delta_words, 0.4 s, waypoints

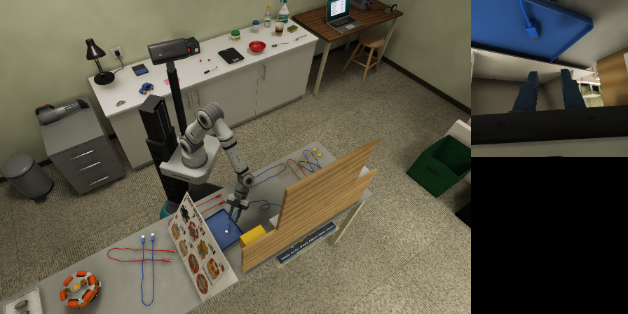R -20 1378 680, -29 70 -65, 92 1 -40, 28. Base. Camera 1481, 0 78 62, 100 1 0

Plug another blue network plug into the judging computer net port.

R left 20 down 31 near 5 tipnear 1 cw 4 B500500500
